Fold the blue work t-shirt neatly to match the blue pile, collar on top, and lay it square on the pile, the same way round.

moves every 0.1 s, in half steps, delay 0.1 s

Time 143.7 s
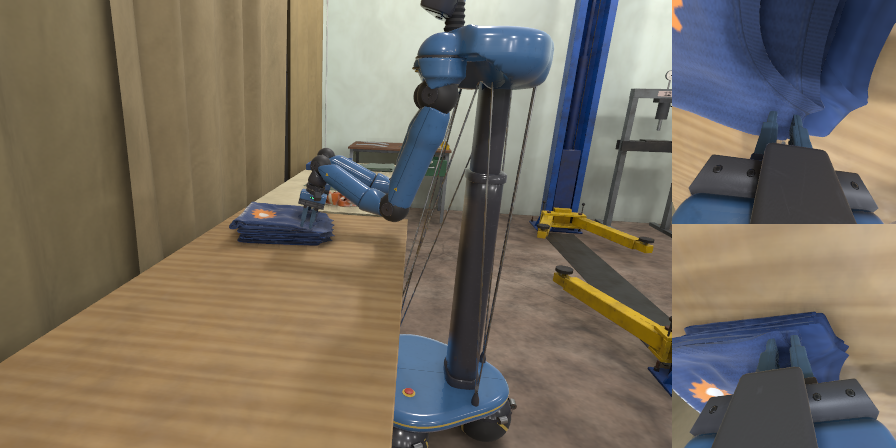C517 R481619687478598501597522497020e568588676 L478619629478597500597522498020e552586584

R504504500 L506506499
R507506501 L509506500
R511506500 L511506500
R513506501 L513508499
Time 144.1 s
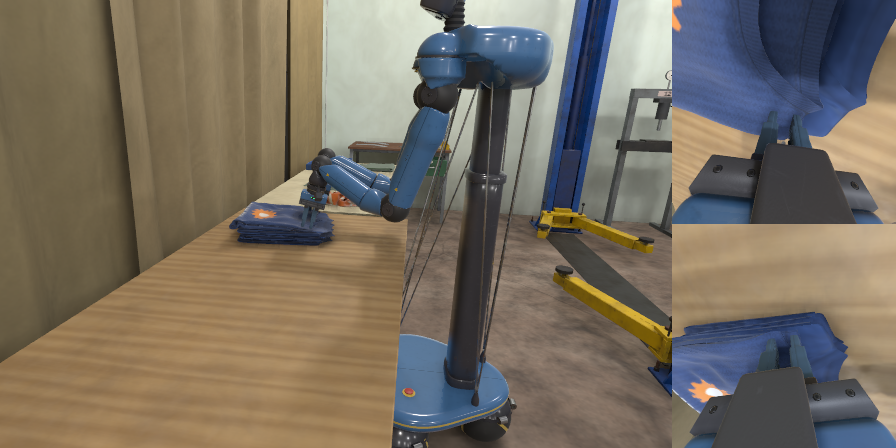C517 R481619687478597501597522497020e569588676 L479619629477597500597523498020e553586583

R513506501 L515508500
R513506501 L517508499
R513506501 L514510498
R513506499 L513510499
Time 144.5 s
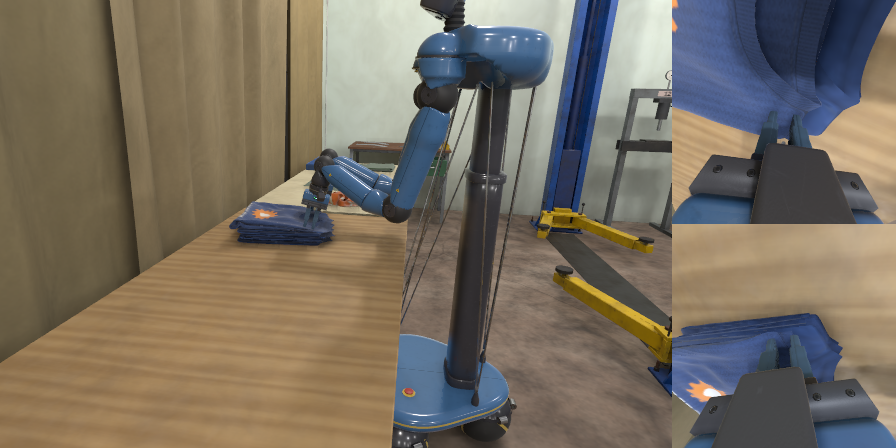C517 R484620687477597501597523497020e572589676 L481619629477597501597523498020e555587582

R513506499 L514508498
R513506501 L514508498
R513506501 L513508501
R513504499 L513508501
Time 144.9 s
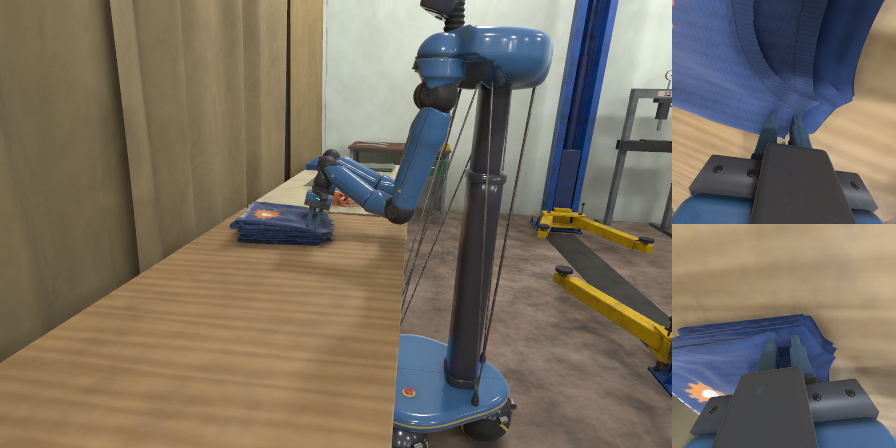C517 R486620687477597501597523497020e574589676 L483620628477597500597523498020e557588581

R513504499 L513508499
R511506500 L513508499
R509506500
L506506499499500498497
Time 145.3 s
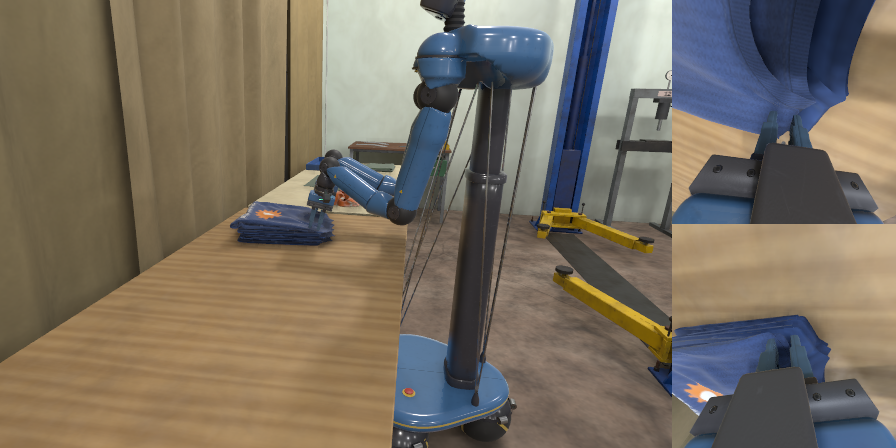C517 R488620687477597501597523497020e576590675 L486620628477597500597523498020e558588581

R506504499 L504506500499500498509
hold
L502504499
hold
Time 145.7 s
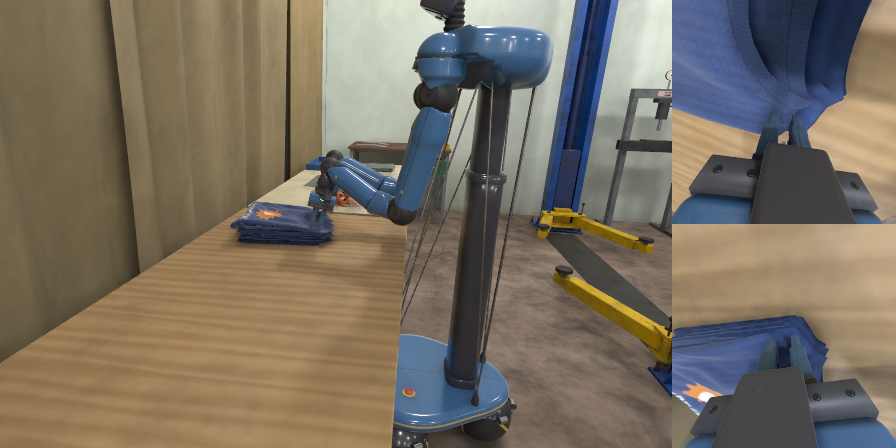C517 R489621687477597501597523497020e577590675 L486621628477597500597523498018e559588580

hold
hold
R500502500500498496500 L502504499501500497500
R500502500498498490500 L502504499500500491500
R502504499499500487500 L500506500501500487500
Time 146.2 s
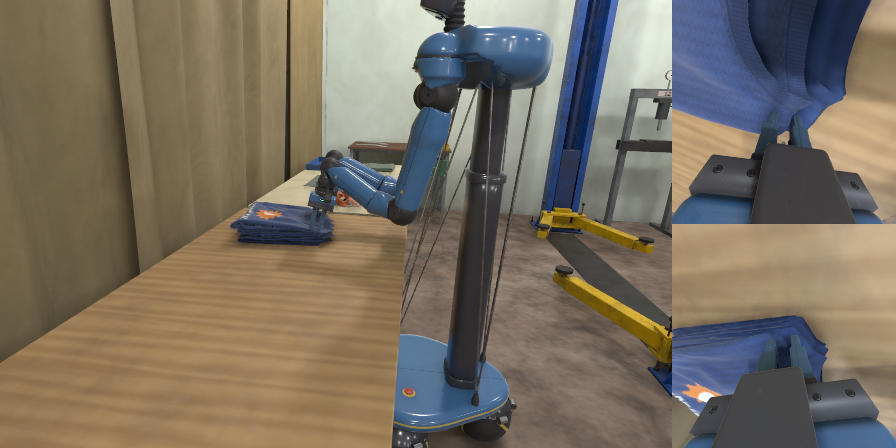C517 R489621687478598501598522498020e576590675 L486621628478597501597522498020e559588580

R503504501501500487500 L500506500500500485500
R502504499500498485500 L502506499498502486500
R500506500498498486500 L500508500499502487500
R503506501499500487500 L502508499500500489500
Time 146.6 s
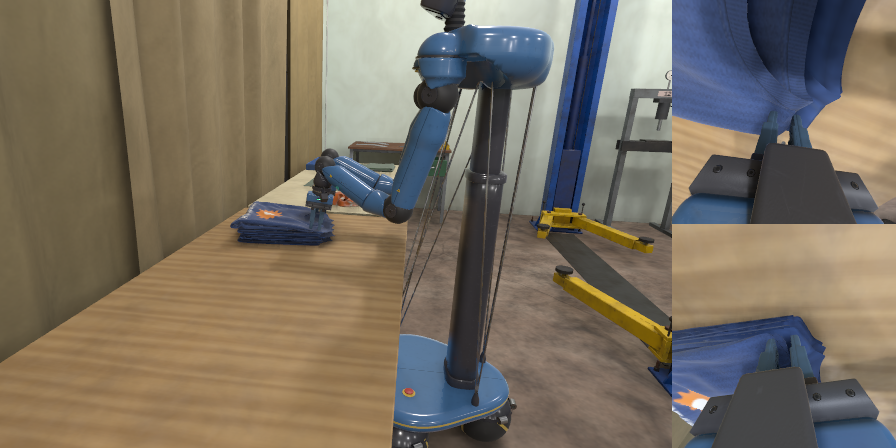C517 R489620687487599500599513498021e571589676 L486620628486599501599514498020e555587582

R504506500
R506506499 L506508499500500496500
R509506500 L509508500
R513506501 L511508500
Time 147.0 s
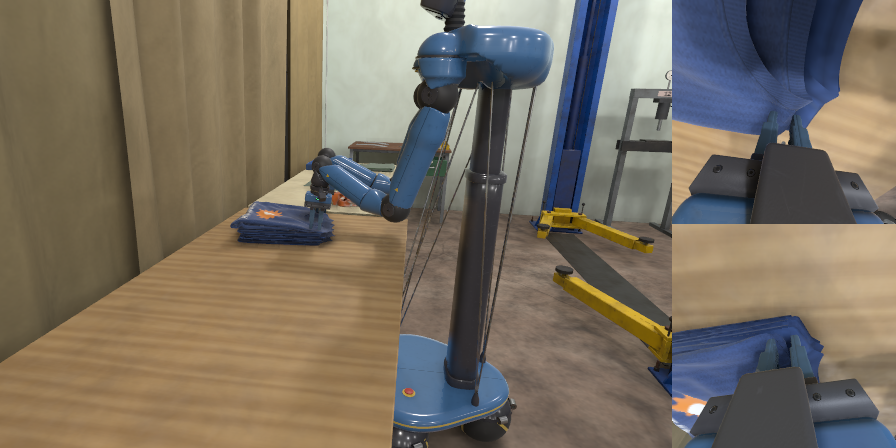C517 R489620687491600500600509498021e569588676 L487620628490600501600510498020e553587583

R515506500 L514508498
R515506500 L517510499
R515506500 L517510499
R515504500 L517508499
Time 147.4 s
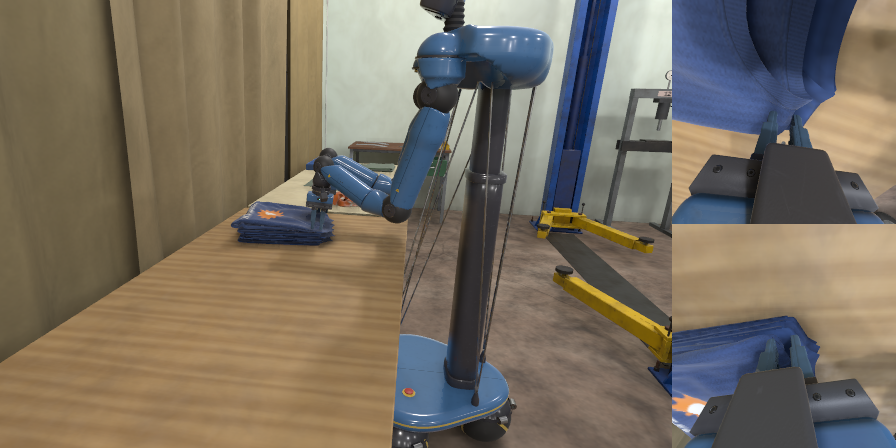C517 R491620687491600500600509498021e571589676 L488620628490600501599510498020e555587582

R513504501 L517508499
R513506501 L517510499
R513504501 L517508499
R513504501 L517508499
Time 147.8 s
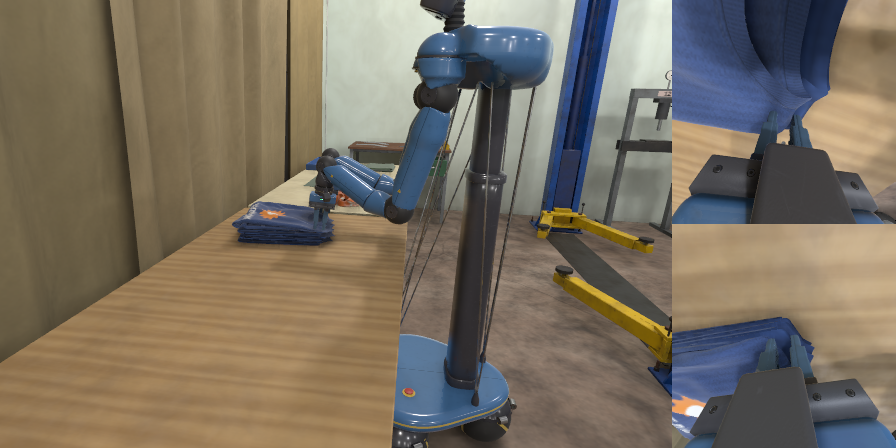C517 R494621687492600500600508498020e573589676 L491620628490599501599510498020e556588582

R513504501 L515510500
R511504500 L515508500
R511504500 L514508498
R509504500 L513508499
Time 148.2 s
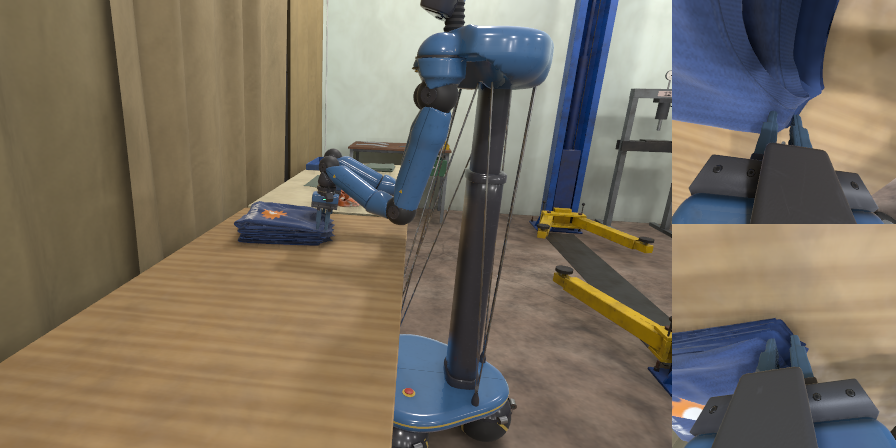C517 R496621687492600500600508498020e575590676 L493620628490600501599510498020e558588581

R507504501
R504504500 L506508499
hold
hold
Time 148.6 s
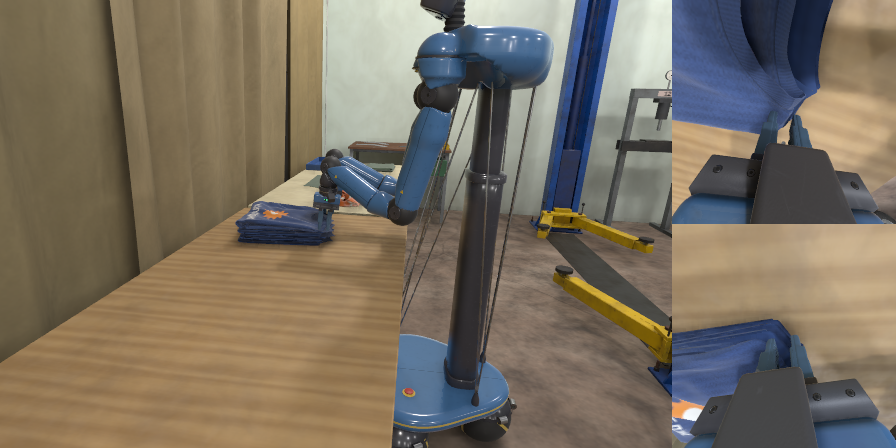C517 R498621687492600500600508498020e576590676 L494621628490600501600510498020e559588580

L504506498
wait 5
R503504501 L504506498
R504504500 L506506499
R507504501 L508506499
R510504502 L510506498
R512504501 L512506497
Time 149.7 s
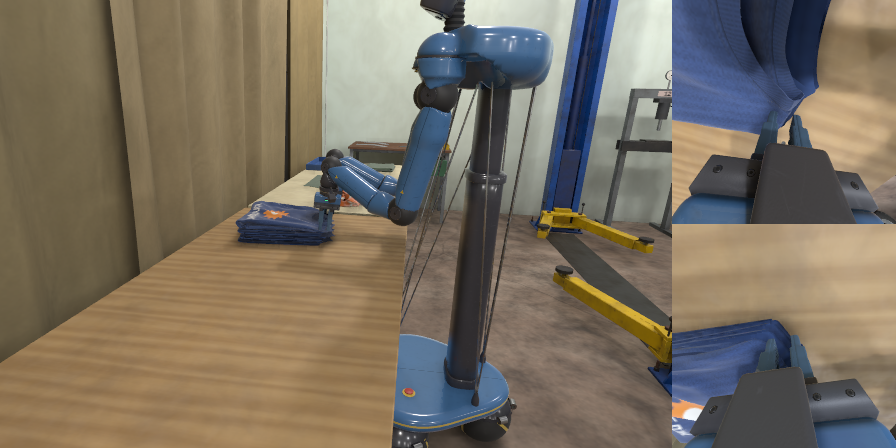C517 R498621687492600500600508498020e577590676 L495621628491600501600509498020e559588580

R512504501 L512506497
R512504503 L510504498
R512504503 L510504498
R512504501 L513506499
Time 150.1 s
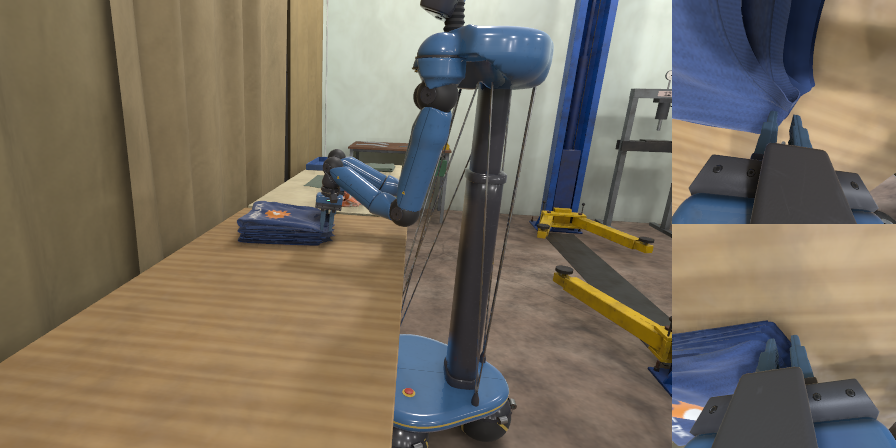C517 R500621687492600500600508498020e579590675 L497621628491600501600509498020e560589579

R512504501 L513506499
R510504502 L510506498
R510504502 L508506499
hold
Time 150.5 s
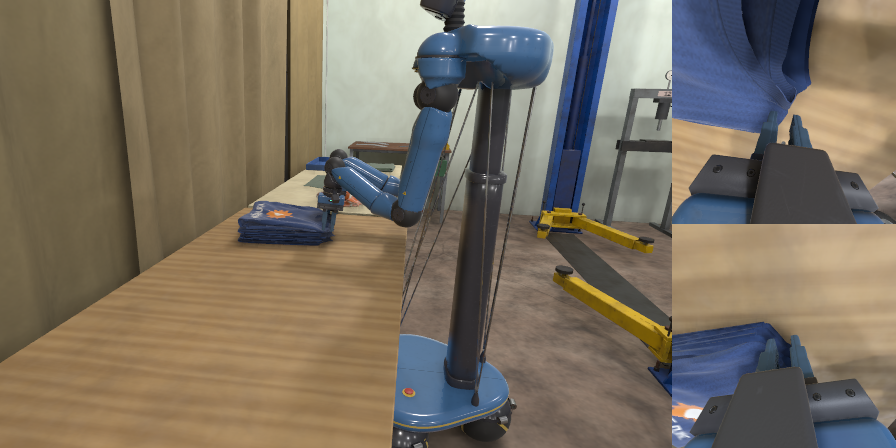C517 R502622688492600500600508498020e581590675 L498621627491600501600509498020e562589578

L506506499
hold
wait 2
R502494499501500502500 L504498498500500500500
R502486499500500504500 L504488498499500503500
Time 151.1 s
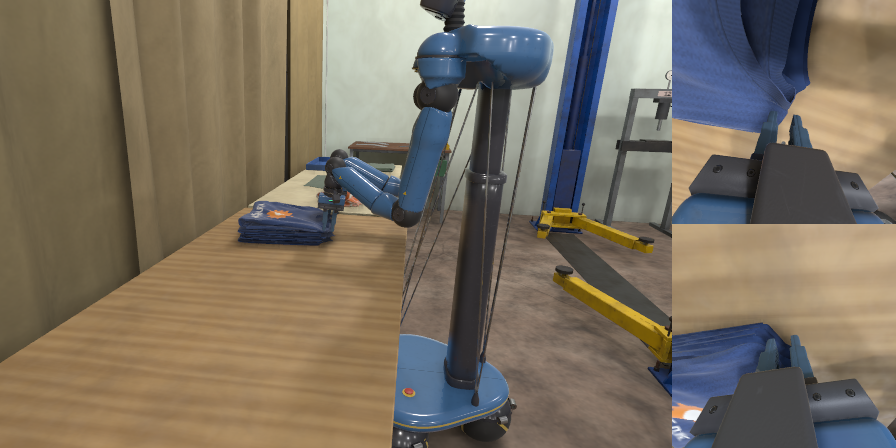C517 R503622688492600500600508498020e581590675 L499621628490600501600510498020e562589578

R498474501501498506500 L500476500498500505500
R494464501501498506500 L494466501499500507500
R485460500501500506500 L487462501501500506500
R477462502501500506500 L477464504501500506500
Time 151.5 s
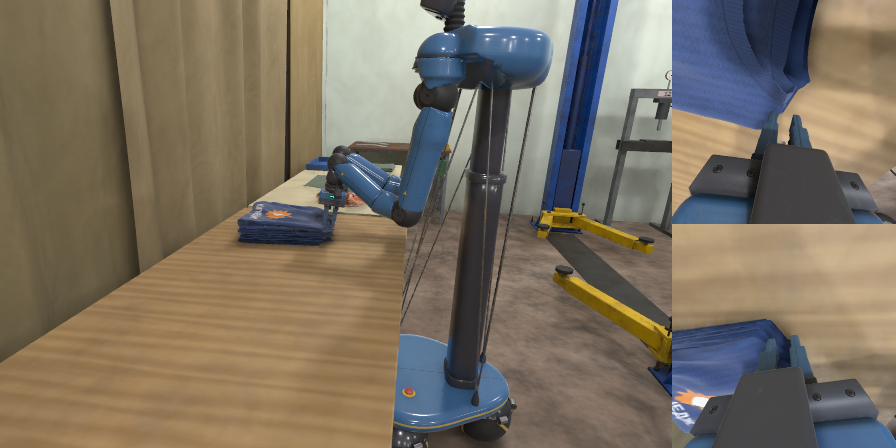C517 R502616688487599500599513499020e581590675 L499616627487599500599513498019e562589579

R460464503501500508500 L460466505501500506500
R447468504501500508500 L449468503501500506500
R443472504499500507500 L443470504499498507500
R440474503499500507500 L441472505
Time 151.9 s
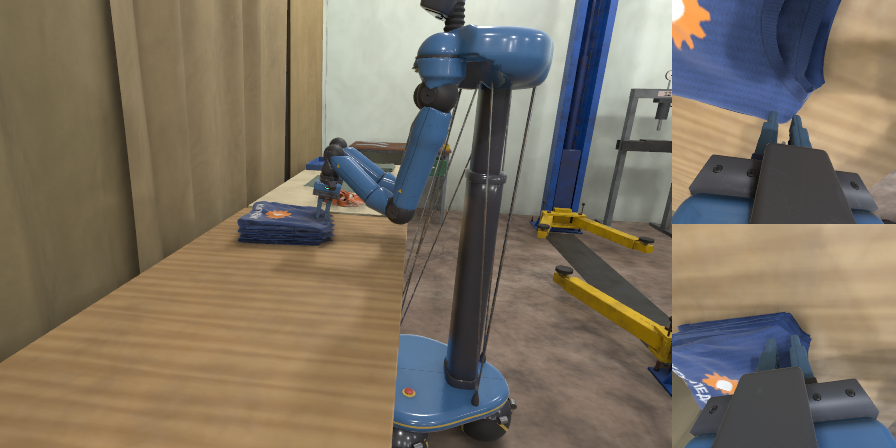C517 R494608689482598501598518499020e573589676 L491609628482598501598518498019e556587582

R435476501501500506500 L438476504500500504500
R431478498501500506500 L435478503499500507500
R430482494 L430482501
R427484493 L428484501
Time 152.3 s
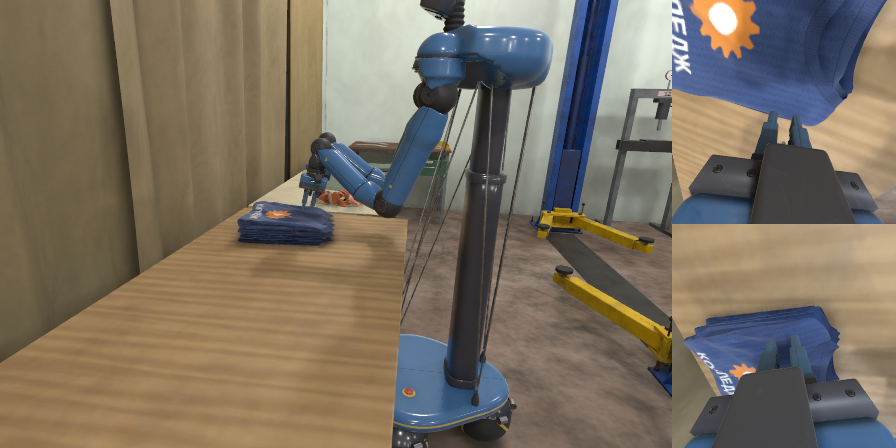C517 R479603689477597500597523499020e561586678 L477603629478598500598522498019e547584588

R425486494 L429486503
R427488493 L431488502
R430488494 L431490502
R432488495 L434490503
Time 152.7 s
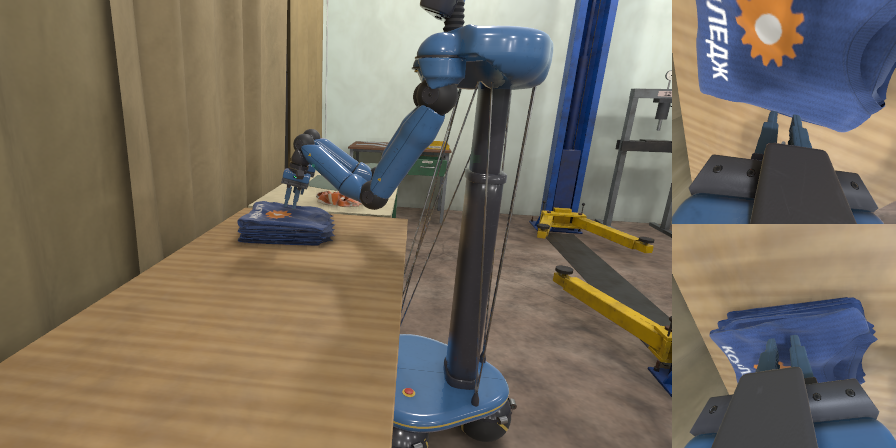C517 R463600687477597500597523499020e547580679 L461600630478597499597522498019e535578592

R432490495 L434490503
R432492495 L434492503
R437494496 L439494501
R446496496 L448496501
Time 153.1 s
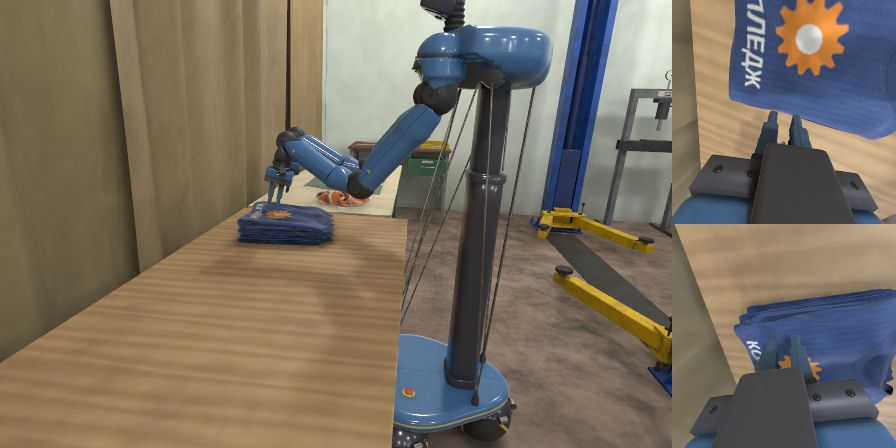C517 R448598686477597500597523499020e534572679 L446599630478597499597522498019e524570595

R460496498 L461496500
R475498498 L474498501
R488498499 L487498501
hold
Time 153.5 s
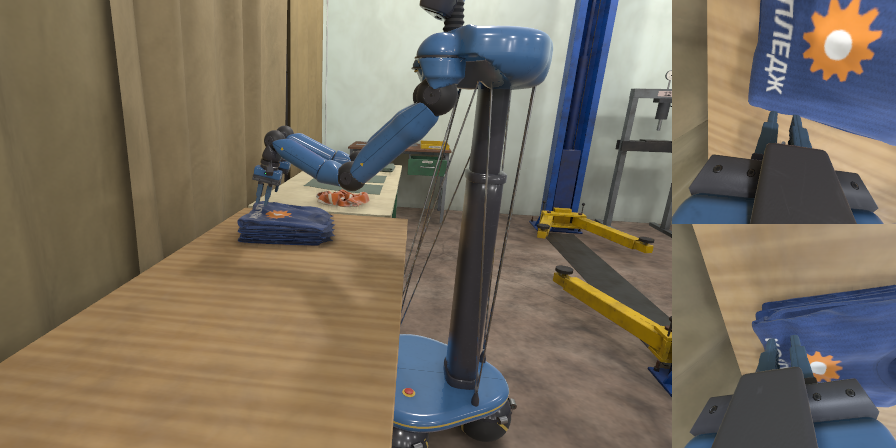C517 R438598686477597500597523499020e527565679 L436598630478597500597522498019e518564596

R500498500
hold
R500500500500500500494 L502500499500500500494
R501502497 L503502501
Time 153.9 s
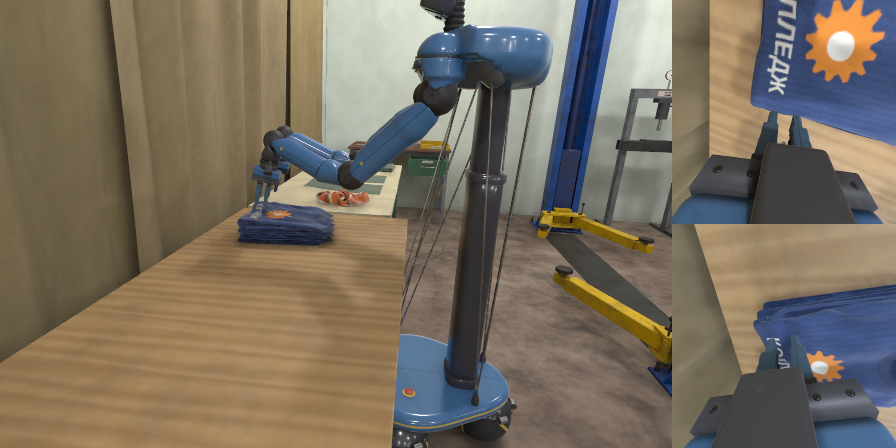C517 R438598686477597500597523499020e527565679 L436598631477597500597523498019e518564596

R502502495 L503504503
R506506493501500497500 L504506505501500497500
R507508490500500496500 L505508506500500496500
R506512489499500494500 L505512506500500496500
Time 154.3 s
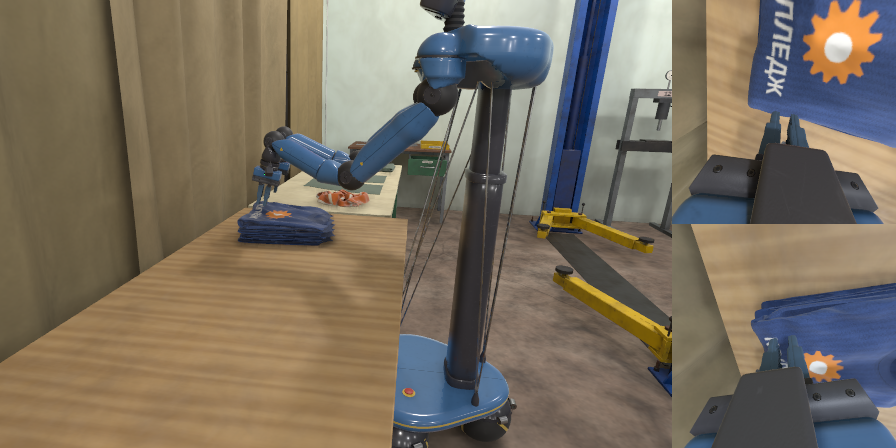C517 R438599685478598501598522499014e527565678 L437599631479598500598521498013e518564596

R507514490499500494500 L507514506501500493500
R508518490499500494500 L507516506501500493500
R507520490500502496500 L506518504500500496500
R506520493500502496500 L506520504500500496500
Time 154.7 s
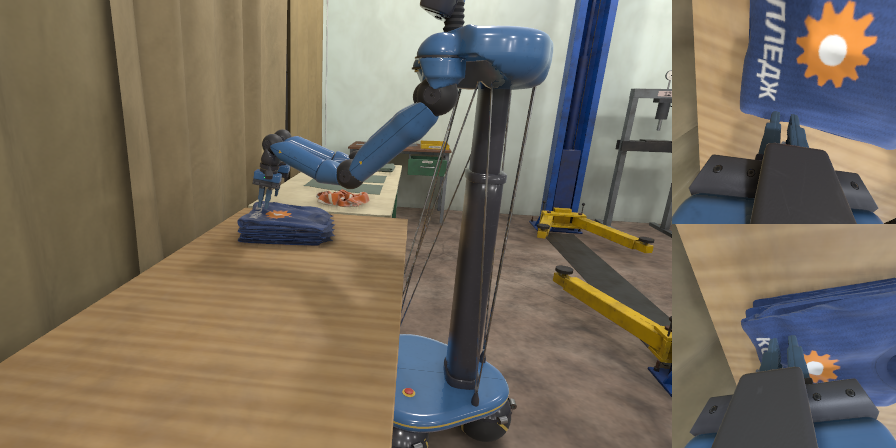C517 R440603682483598500598517498014e527565677 L438603633483599500599517498013e517563597

R506522493499500494500 L504522505500500496500
R506524493499500494500 L504524505499502494500
R504528494499500494500 L503526503499502494500
R505530496500500496500 L503528503502500495500
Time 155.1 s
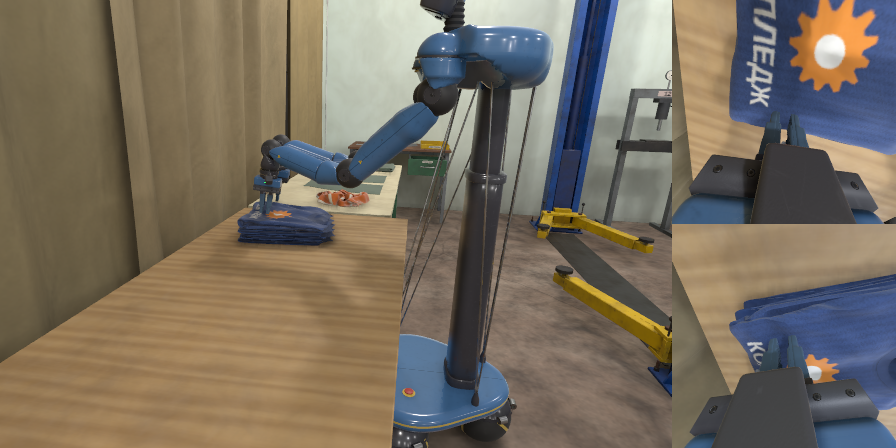C517 R441608681487599500599513498014e527565677 L439608633487599500599513498013e517562597

R503530497500500496500 L503530501502500495500
R503530497500500496500 L504530500500500496500
R504526498500500496500 L503528501500500496500
R502522499500500496500 L503522501
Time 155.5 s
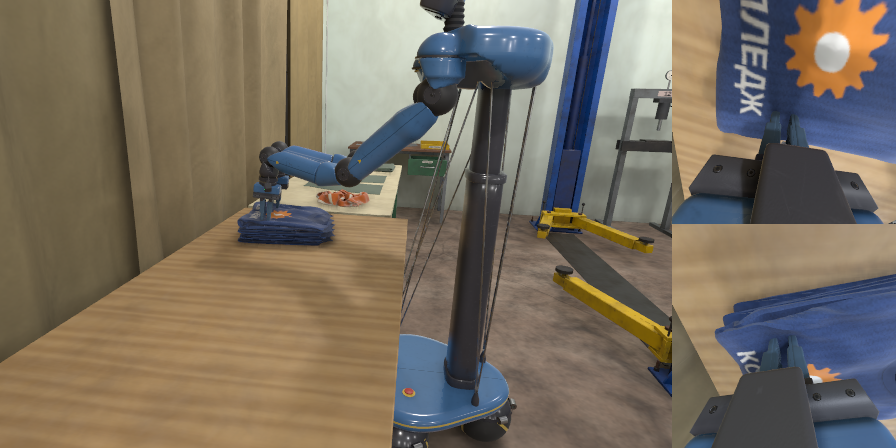C517 R441615680491600500600509498014e526564676 L440615634491600501600509498013e516561597

R500514500 L500514500499500498500
R502508499
L500500500
hold
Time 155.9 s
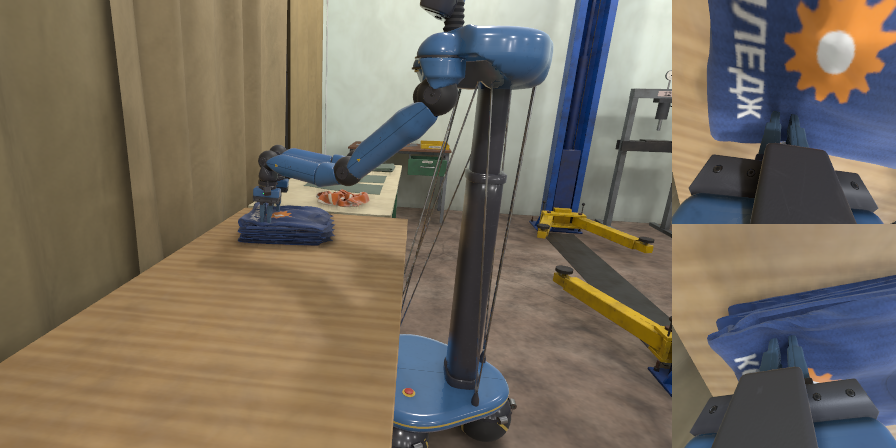C517 R441618680492600501600508498014e526564676 L440618634493600500600507498013e515560597

hold
hold
R500502500 L500504500
L500508500
R500502500 L500510500
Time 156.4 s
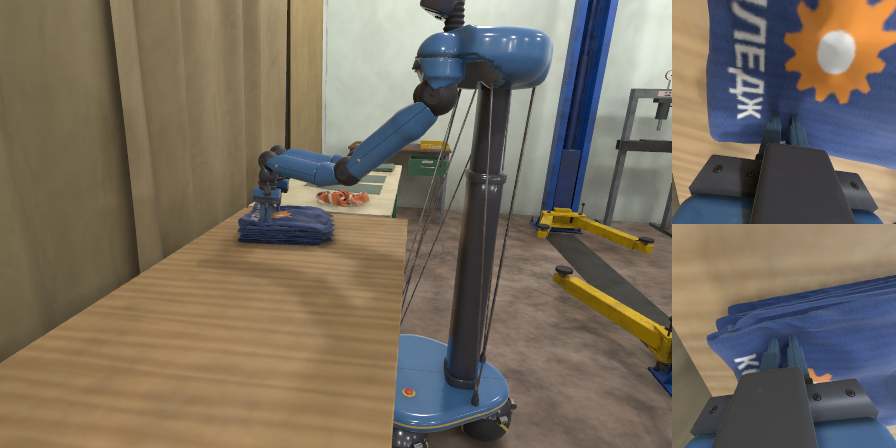C517 R442618680492600501600508498014e526564676 L440618634493600500600507498013e515561597

R500504500 L500510500
L500510500
L500510500
R498504501
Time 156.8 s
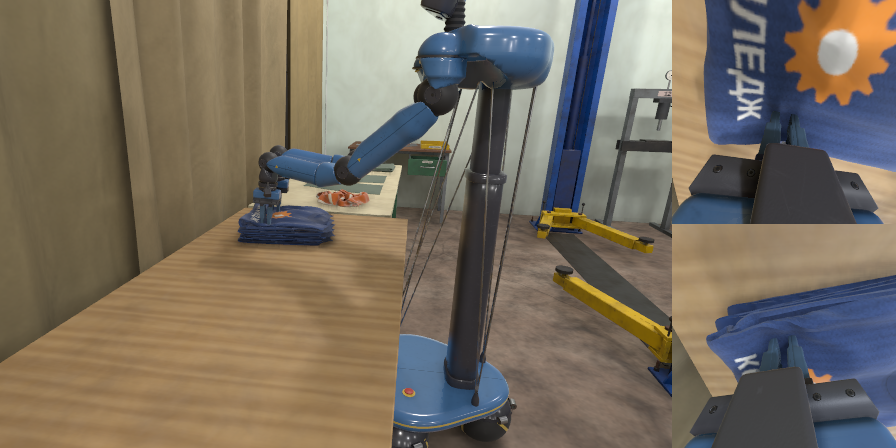C517 R442618680492600501600508498014e526564676 L439619634492600500600508498014e515560597

R498506501 L500510500
hold
R500504500
hold
R498506501
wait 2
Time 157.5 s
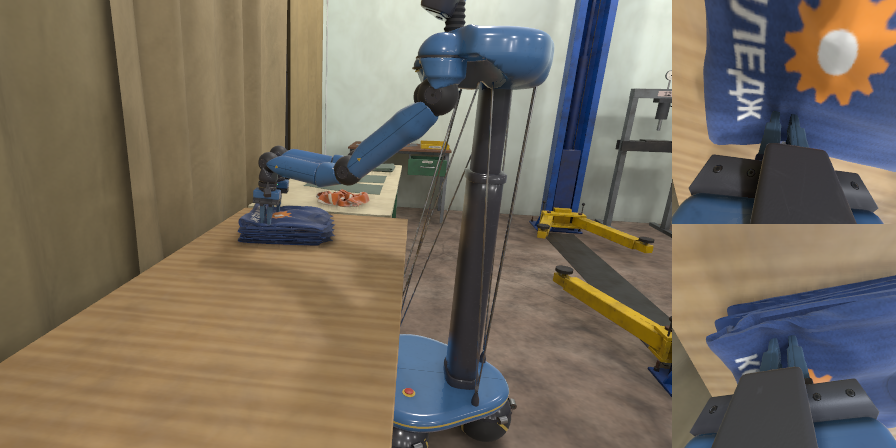C517 R442619680492600501600508498014e526564676 L439619634493600500600507498014e515560598

R500504500
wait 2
R496506500499500498506 L497510499500500500506
R494506501499500498513 L494510501500500500513
R491504500 L491510500
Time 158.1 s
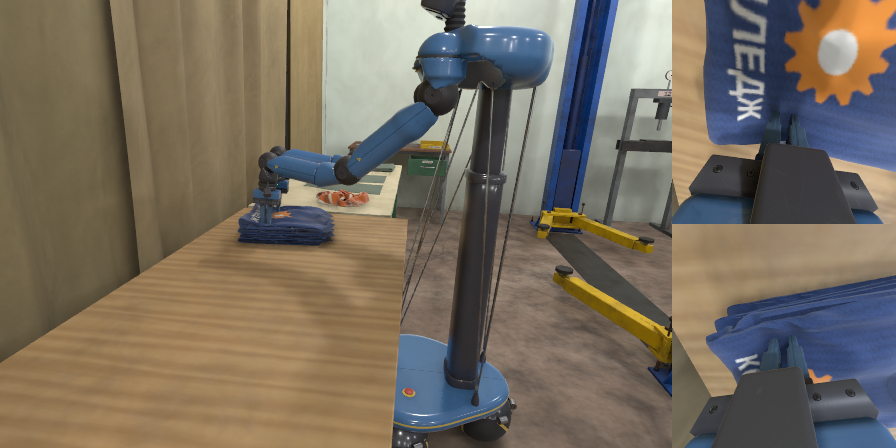C517 R441619680492600500600508498014e525563676 L439619634493600500600507498014e515560598

R489506500500500500520 L489510500500500500520
R487506501 L488508499
R487504501500500500515 L493510499500500500512
R489504500 L495510498
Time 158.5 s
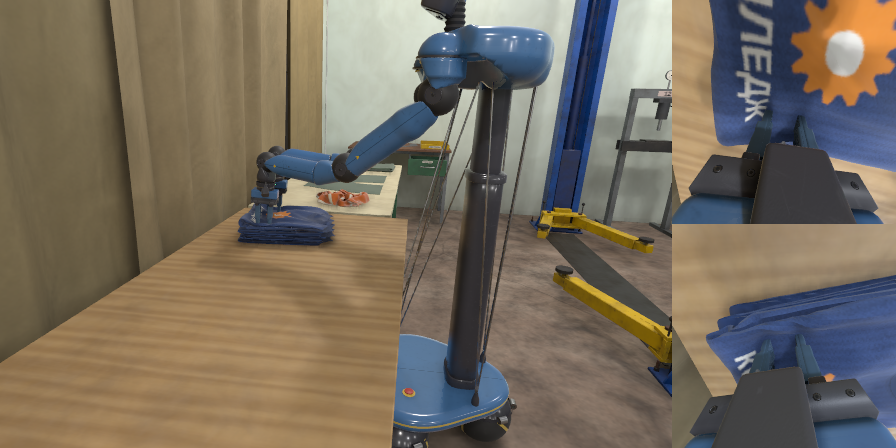C517 R440619680493600500600507498034e524562676 L437619634492600500600508498033e513558598

R494504501500500500507 L497510499499500498508
R491502500 L493510499
R489504500500500500508 L493510499500500500508
R489504500 L491510500
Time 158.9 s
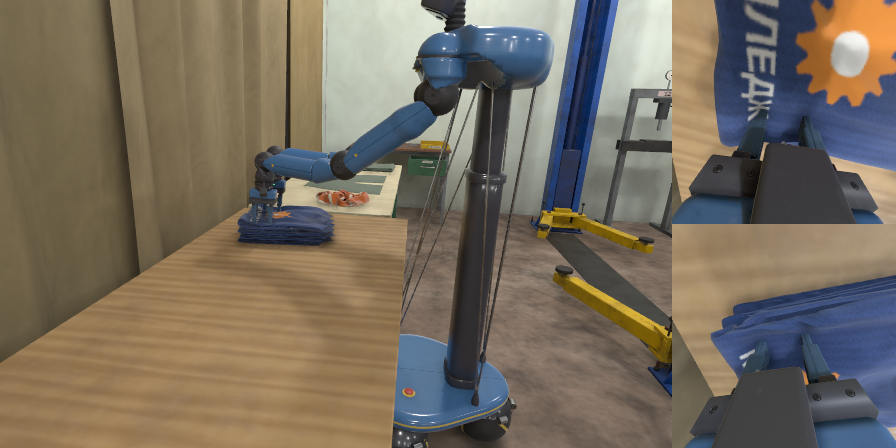C517 R438619680493600500600507498047e522560676 L436619634493600500600507497047e511556599

R489504500500500500507 L493510499500498500509
R489504500 L490510498
R489504500498500501508 L491512500500500500508
R487504501 L491510500
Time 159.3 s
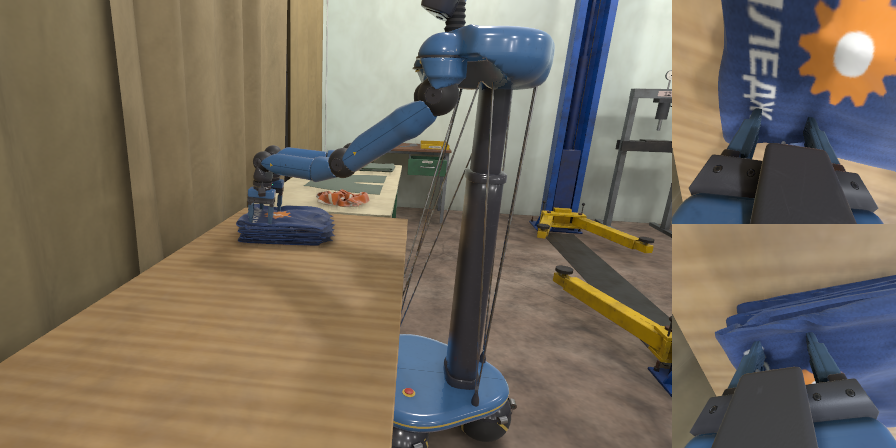C517 R437618680493600501600507498061e520558676 L434619634492600500600508498061e510554599

R489506500500500500507 L493510499499500498508
R489504500 L490510498
R489504500500500500508 L491510500500500500507
R489504500 L491508500
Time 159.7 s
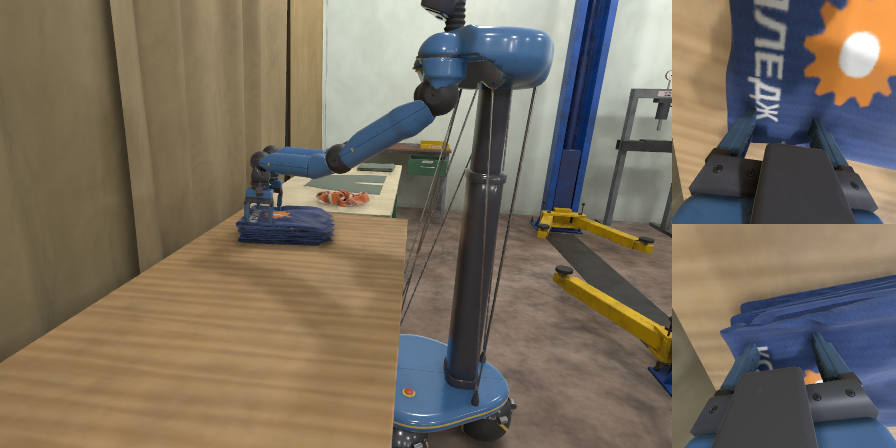C517 R435618680493600500600507498076e518555677 L432619634493600500600507498076e507551599

R491506500500500500507 L493510499500500500507
R487502501 L490510498
R489504500 L491510500
hold
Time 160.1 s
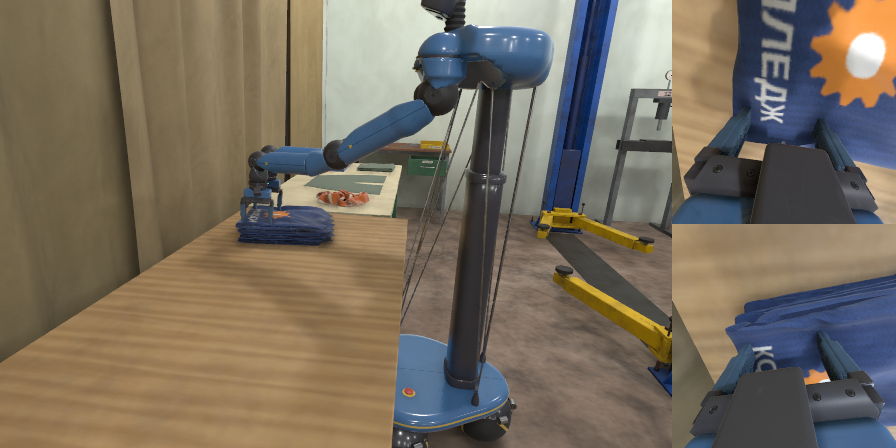C517 R433618680493600500600507498090e516552677 L431619634494600501600506498089e505547600

hold
hold
R496498500501500502500 L495502498500500504500
R496492500 L495496498
